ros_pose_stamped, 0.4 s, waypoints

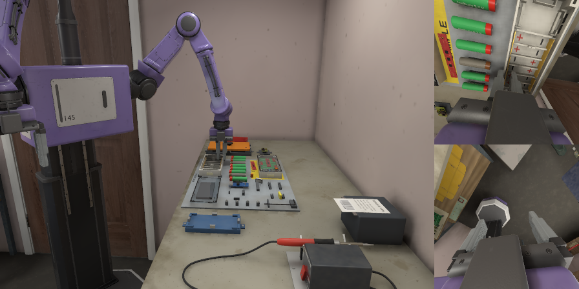R 415 -280 229, 0 0 -100, 0 -100 0, 94. L 286 475 45, 0 0 -100, -77 -64 0, 16. Base. Camera 1125 -410 439, -67 69 -27, 72 70 -1
right_pose: {position: {x: 0.4151, y: -0.2800, z: 0.2291}, orientation: {x: 1.000, y: 0.000, z: 0.000, w: 0.000}}
right_gripper: {position: 0.0940}
left_pose: {position: {x: 0.2859, y: 0.4750, z: 0.0451}, orientation: {x: 0.905, y: -0.425, z: -0.002, w: 0.001}}
left_gripper: {position: 0.0155}
base: {forward: 0.0000, left: 0.0000, turn_left: 0.000}

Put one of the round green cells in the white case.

right_pose: {position: {x: 0.4152, y: -0.2801, z: 0.2291}, orientation: {x: 1.000, y: 0.000, z: 0.000, w: 0.000}}
left_pose: {position: {x: 0.2914, y: 0.5008, z: 0.0613}, orientation: {x: 0.905, y: -0.425, z: -0.002, w: 0.001}}
left_gripper: {position: 0.0404}
